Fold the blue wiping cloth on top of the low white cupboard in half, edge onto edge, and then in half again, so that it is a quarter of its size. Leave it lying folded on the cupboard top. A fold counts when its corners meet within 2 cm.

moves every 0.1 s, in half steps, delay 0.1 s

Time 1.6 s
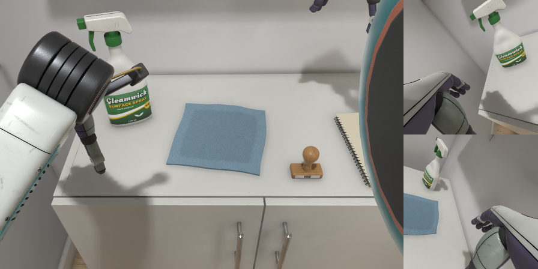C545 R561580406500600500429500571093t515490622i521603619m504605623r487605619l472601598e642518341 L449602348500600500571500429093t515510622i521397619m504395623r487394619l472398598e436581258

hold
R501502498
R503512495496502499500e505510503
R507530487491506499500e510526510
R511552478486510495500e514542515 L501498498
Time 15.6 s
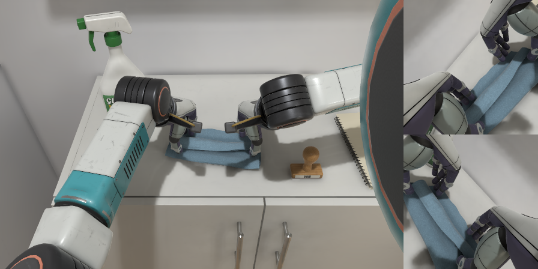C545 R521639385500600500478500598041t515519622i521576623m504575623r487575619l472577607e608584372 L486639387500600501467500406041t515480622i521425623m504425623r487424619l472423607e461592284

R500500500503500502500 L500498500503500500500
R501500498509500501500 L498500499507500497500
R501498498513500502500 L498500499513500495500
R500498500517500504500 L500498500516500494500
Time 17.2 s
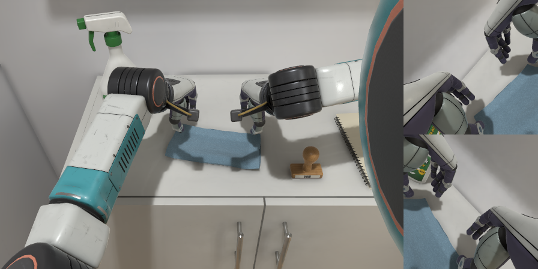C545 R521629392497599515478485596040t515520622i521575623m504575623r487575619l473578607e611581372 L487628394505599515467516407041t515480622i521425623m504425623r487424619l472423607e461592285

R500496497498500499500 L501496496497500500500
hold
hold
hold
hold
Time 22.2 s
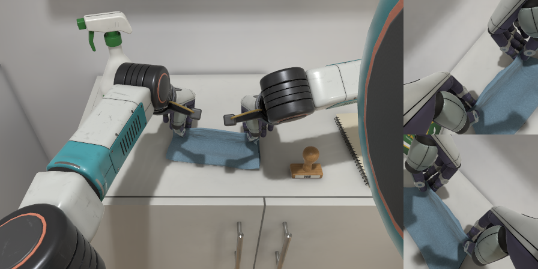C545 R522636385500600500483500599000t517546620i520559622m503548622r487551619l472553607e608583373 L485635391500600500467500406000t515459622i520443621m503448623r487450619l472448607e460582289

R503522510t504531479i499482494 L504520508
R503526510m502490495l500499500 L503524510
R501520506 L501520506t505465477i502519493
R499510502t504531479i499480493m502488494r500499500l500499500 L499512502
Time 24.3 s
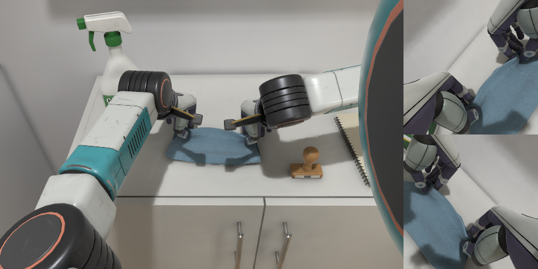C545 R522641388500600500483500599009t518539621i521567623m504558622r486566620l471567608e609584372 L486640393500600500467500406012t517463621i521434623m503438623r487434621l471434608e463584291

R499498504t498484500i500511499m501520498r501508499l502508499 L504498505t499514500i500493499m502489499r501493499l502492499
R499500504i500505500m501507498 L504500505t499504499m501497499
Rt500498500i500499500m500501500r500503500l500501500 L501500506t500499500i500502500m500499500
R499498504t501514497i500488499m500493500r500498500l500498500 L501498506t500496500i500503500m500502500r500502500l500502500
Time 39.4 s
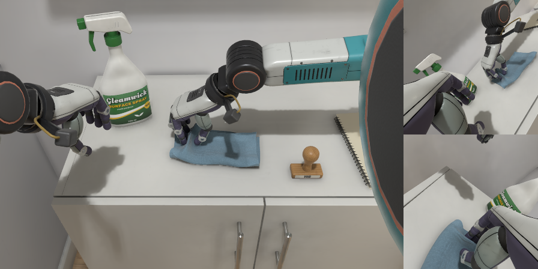C545 R489641389498600500402498519015t515532622i521561622m504563623r487560620l472562608e594582376 L451607359505599513467514407042t515481622i521424623m504423623r488423619l473421607e432574250

Rt500504500i500498499m500496500r500494500l500497500
Rt500505500i500496499m500495500r500494500l500497500
Rt500505500i500497499m500495500r500494500l500497500
Rt500505500i500501501m500495500r500494500l500496500
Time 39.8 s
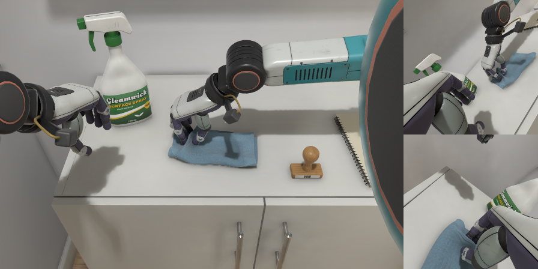C545 R489641389498600500402498519007t515536622i521558622m504559623r487553620l472558608e594582376 L451607359505599513467514407042t515481622i521424623m504423623r488423619l473421607e432574250

Rt500506500m500495500l500496499
Rt500507499m500494499l500495499
Rt500508499i500498500m500494500l500495499
Rt500504499i500495499m500493499l501500500
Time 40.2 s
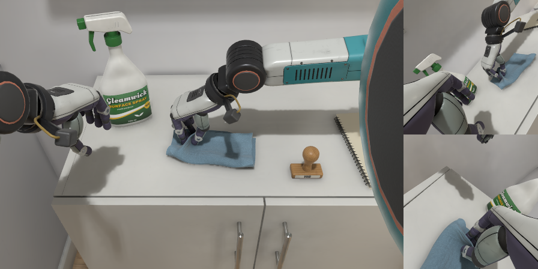C545 R489641389498600500402498519005t515538624i521561622m504555624r487548620l472552607e594582376 L451607359505599513467514407042t515481622i521424623m504423623r488423619l473421607e432574250

Rm500492499l501500500
Rt500504498i500495499m500497498l500498500
Ri500495499
hold
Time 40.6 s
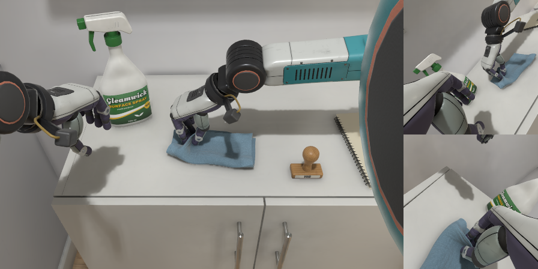C545 R489641389498600500402498519004t515536624i521557622m503554625r487548620l472551606e594582376 L451607359505599513467514407042t515481622i521424623m504423623r488423619l473421607e432574250

Ri500495499
hold
Ri500495499
hold
Ri500499499
Rt502520492i499492497m501492496
Rt504533483i498484494m501488494
Rt506542473i498478490m501485492
Rt507541474
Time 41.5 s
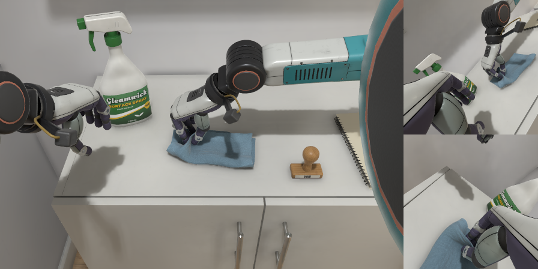C545 R489641389498600500402498519002t514538623i520555621m503555624r487548620l472550606e594582376 L451607359505599513467514407042t515481622i521424623m504423623r488423619l473421607e432574250

hold
hold
hold
R503492500502500514500
R506486499506500526500
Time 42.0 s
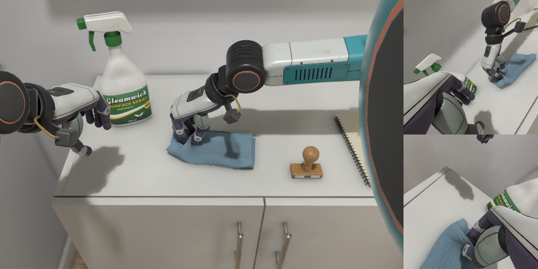C545 R489641389498600500402498519001t516539623i521555621m507555624r487548620l472550606e594582376 L451607359505599513467514407042t515481622i521424623m504423623r488423619l473421607e432574250

R507486497507500532500
R504488498506500536500
R503492500508500537500
R504494498507500535500
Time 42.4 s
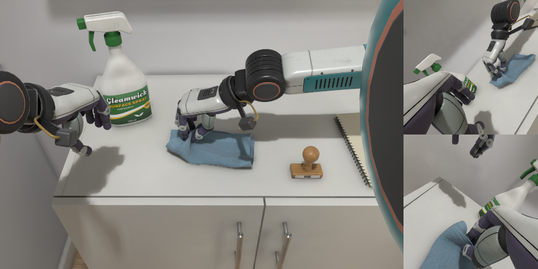C545 R489638389476597505405475519001t516539622i521555621m508556624r487548620l472550606e604584374 L451607359505599513467514407042t515481622i521424623m504423623r488423619l473421607e432574250

R502496497503500520500
hold
R500498500500500503500
hold
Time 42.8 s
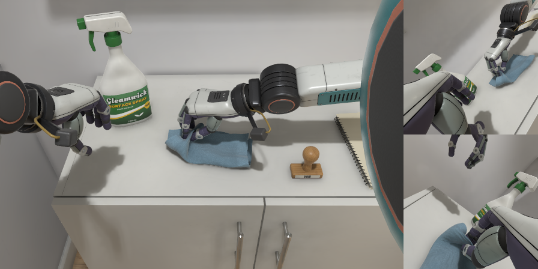C545 R489637389461592508410460518001t516539622i521555621m508556625r487548620l472550606e609586371 L451607359505599513467514407042t515481622i521424623m504423623r488423619l473421607e432574250

R500500500500500500500
R500500500
hold
hold
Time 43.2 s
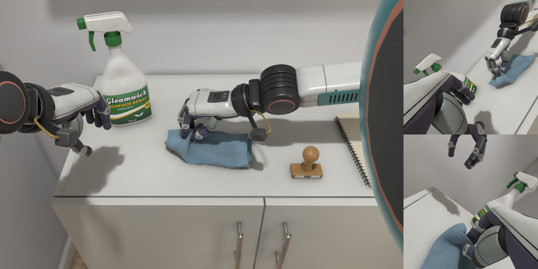C545 R489637389460591508410459518001t516539622i521555621m508556625r487548620l472550606e609586371 L451607359505599513467514407042t515481622i521424623m504423623r488423619l473421607e432574250

hold
R500498500502500511500t504535479i498482493m497486493r500502500l500502501
R500498500504500522500t501514492i499498499m497499497r499511501l498512502
R498498499505500523500t499488499i499515502m498513499r499522501l499523502
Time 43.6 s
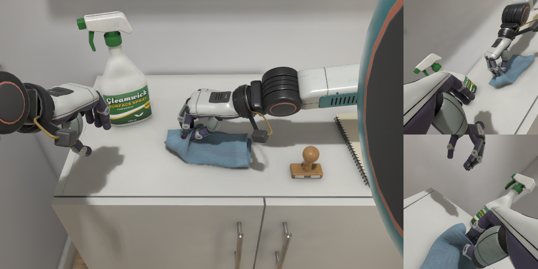C545 R489637389455589509413454517001t517539622i525555621m505556625r487549620l472551606e610587371 L451607359505599513467514407042t515481622i521424623m504423623r488423619l473421607e432574250

R496498499504500518500t499478500i497522502m500524500r499526500l500525500
R496498499502500511500t499475500i498521501m500521499r501519499
R494496501t499483501i499512500m500511499l502509499
R494496501t500495500i499504500r501504499l501504499
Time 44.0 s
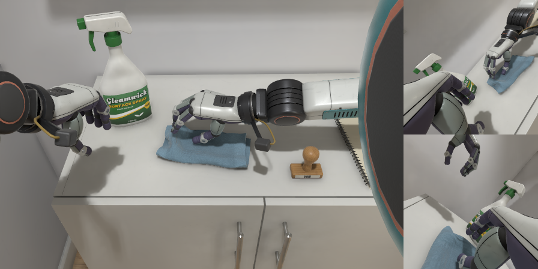C545 R488636389445583511419444516043t515519622i522576623m504578623r487575620l471576607e612593367 L451607359505599513467514407042t515481622i521424623m504423623r488423619l473421607e432574250

R493496500500500497500m500499500
R488494499498500486500i500499500
R484492501496500475500t500501500
R480488503493500468500
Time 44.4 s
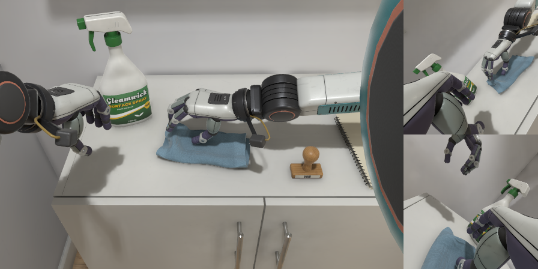C545 R486635389451587510415450517046t515517622i521578623m504578623r487578620l472579607e610591369 L451607359505599513467514407042t515481622i521424623m504423623r488423619l473421607e432574250

R477488501494500464500
R477484501494500464500e441460527
R479484502492500463500
R482484504492500463500
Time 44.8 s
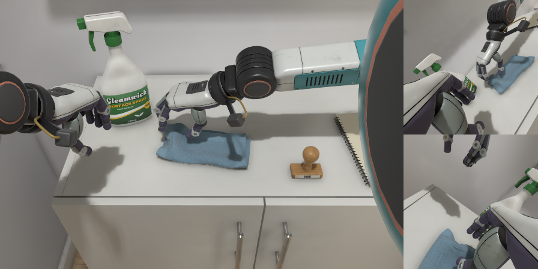C545 R482633390476597505405475519045t515517622i521577623m504578623r487578620l472579607e599582375 L451608359505599513467514407042t515481622i521424623m504423623r488423619l473421607e432574250

R487488501493500468500
R493492500497500480500
hold
hold
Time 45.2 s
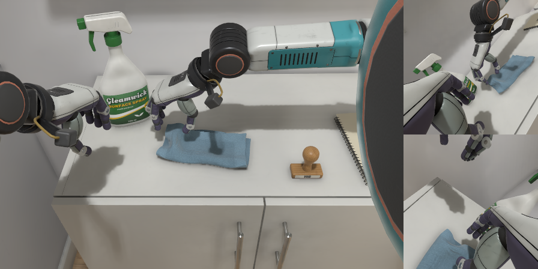C545 R480632390495600501402495519045t515517622i521577623m504578623r487578620l472579607e588578378 L451607359505599513467514407042t515481622i521424623m504423623r488423619l473421607e432574250

hold
R510514500500500497500t500502500i500497500m500498500r500498500l500498500
R519528501499500494500t500505500i500494500m500495500r500495500l500495501
R520534500i500494500m500495500r500495500l500495501
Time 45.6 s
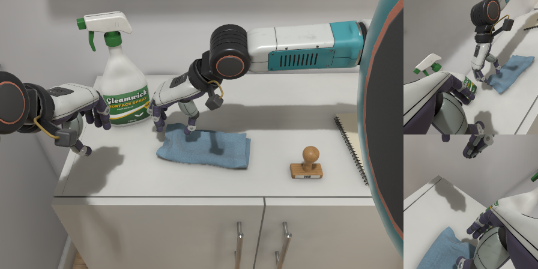C545 R481634390497600501402497519043t515518622i521576623m504577623r487577620l472578607e588578378 L451607359505599513467514407042t515481622i521424623m504423623r488423619l473421607e432574250

R514530498t500505500m500495500r500495500
R508526496t500503499i500496499m500499499
R503520500t501510498i500492499m500497499r500493500l501493500
R500516500t500499500i500499500m499500500r500499500l500499500
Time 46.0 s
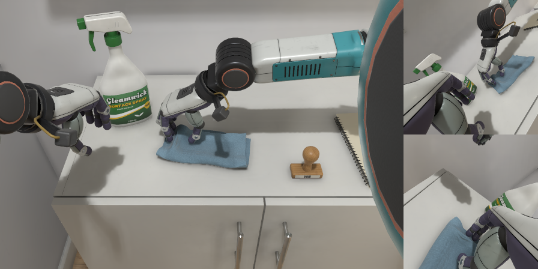C545 R484641390497600501402497519030t515525621i521569623m504572622r487570620l472573608e590581377 L451607359505599513467514407042t515481622i521424623m504423623r488423619l473421607e432574250

R501510498t500503499i500498500m500498500r500497500l500497500
R501506498t500507499i500496500m500497500r500496500l500496500
Rt500506499i500497500
Rt500502500i500498500m500498500r500496500
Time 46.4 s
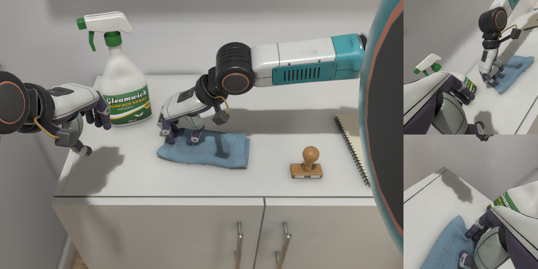C545 R484642389497600501402497519023t516529621i521566623m504569622r487567620l472568608e589581377 L451607359505599513467514407042t515481622i521424623m504423623r488423619l473421607e432574250

Rm500498500r500496500l500497500
hold
R500504500t500496501i500503500m500502501r500503500l500502500
R497504500t500490501i500510500m500508500r500510500l500511500
R494504501t500486501i500515500m500512500r500515500l499515499
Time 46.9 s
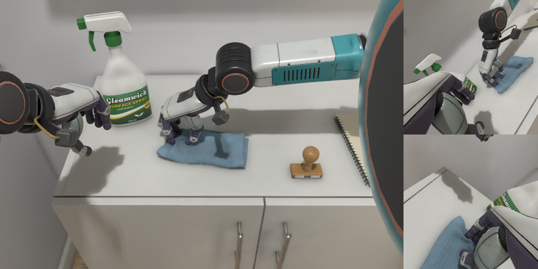C545 R484642390497600501402497519022t515529621i521565623m504568622r487564620l472566608e589581377 L451607359505599513467514407042t515481622i521424623m504423623r488423619l473421607e432574250

R494504501t499486501i500514500m500512500l500513499
R494502501t499487501i500511500m500510501r500509500l500508499
R496502502t499488501i500508500m500507501l501504499
Rt500489501
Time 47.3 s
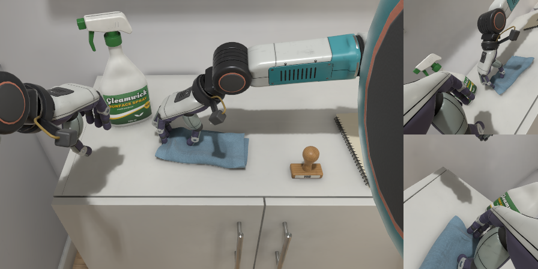C545 R482642390497600501402497519044t515520621i521579623m504579622r487577620l472580607e588582377 L451607359505599513467514407042t515481622i521424623m504423623r488423619l473421607e432574250

R500500500t500493501i500499500m500502500l501500500
R500492500t500505500i500492500m500497500r500496500l500496501
R503480500t501519497i500486500m500493499l500495501
R512466497t503531492i500482498m500489498
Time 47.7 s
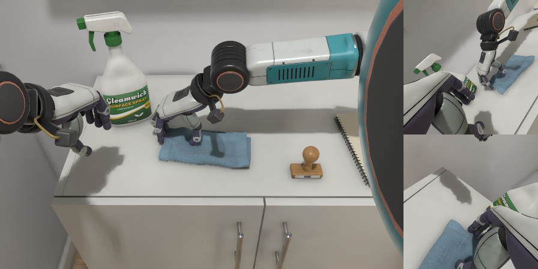C545 R482641390498600501402498519054t515513622i521581623m504583623r487579620l473581607e587581377 L451607359505599513467514407042t515481622i521424623m504423623r488423619l473421607e432574250

R523456495t500496500i500503500m500500501r500503500l500503499
R531460495m500503501
R532470493
R521484495m500502500
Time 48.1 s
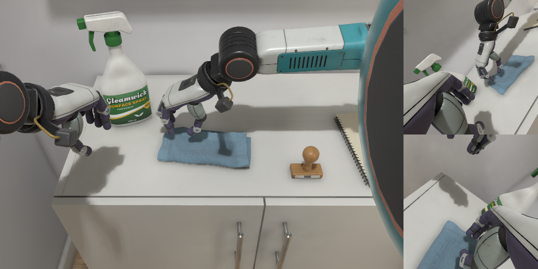C545 R486633389497600501402497519038t516524621i521575623m504578623r487579620l472580607e592578377 L451607359505599513467514407042t515481622i521424623m504423623r488423619l473421607e432574250

hold
hold
hold
R526498494500498503500i500498500m500498500r500498500l500498500
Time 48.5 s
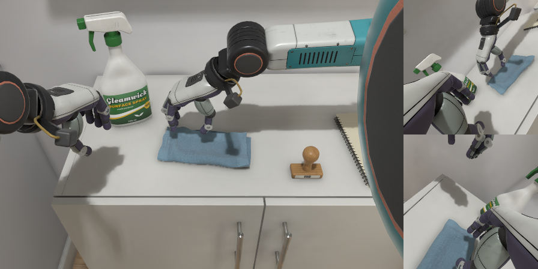C545 R489631389497600501402497519049t515515622i521579623m504580623r487580620l472582606e595577377 L451607359505599513467514407042t515481622i521424623m504423623r488423619l473421607e432574250

R551498490501496506500t500503501i500495500m500495500r500495500l500495501e557484492
R568498487501494508500t500507501m500494500r500494500l500496501
R577496486500492510500t500503500i500495500m500494500r500494500l500497501
R580498484500492510500t500502500i500496500l500496501
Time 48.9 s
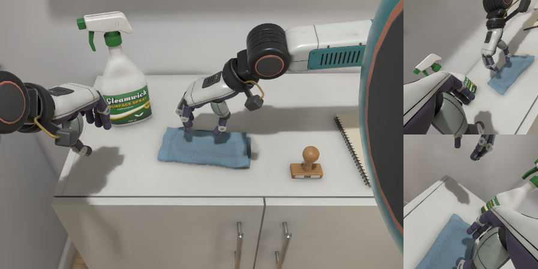C545 R498631387493600502402493517043t515518622i521576623m504576623r487576620l472578607e606574375 L451607359505599513467514407042t515481622i521424623m504423623r488423619l473421607e432574250

R578498484502494511500t500502500
R565498488501494508500t500504500m500499500
R549500491499496504500t500506499i500497500m500498500
R526500494499498502500t500501500i500499500m500499500
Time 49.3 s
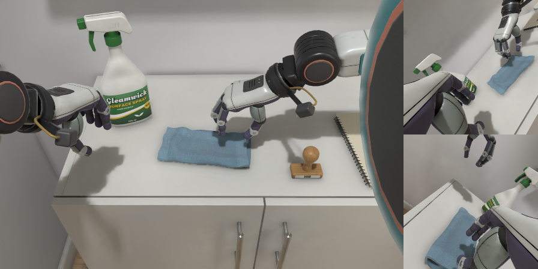C545 R514630384486599502402485511036t515521622i521572623m504572623r487572620l472574608e623570369 L451607359505599513467514407042t515481622i521424623m504423623r488423619l473421607e432574250

Rt500501500
Ri500501500m500501500
R498500499500500500500
hold
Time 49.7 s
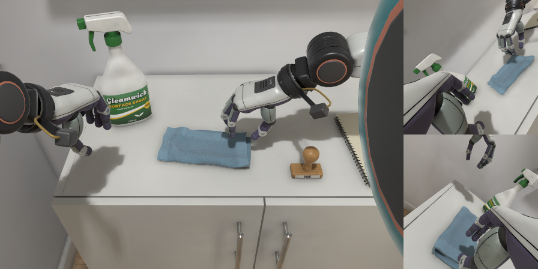C545 R517631383485599502402485511032t515523622i521571623m504571623r487572620l472574608e627569367 L451607359505599513467514407042t515481622i521424623m504423623r488423619l473421607e432574250

R501504498t500499500i500502500m500502500r500501500l500501500
R503522500t500498500r500502500l500502500
R503542500i500502500
R503544500
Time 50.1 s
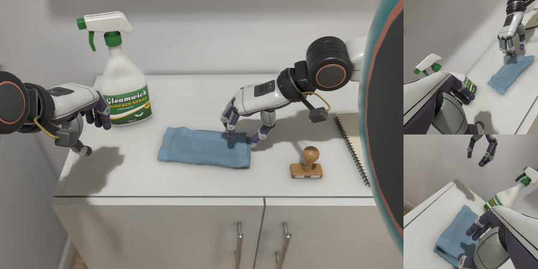C545 R517634383485599502402485511035t515522622i521573623m504573623r487574620l472575608e626569367 L451607359505599513467514407042t515481622i521424623m504423623r488423619l473421607e432574250

R502534501
R501526498
R501520498
R500514500
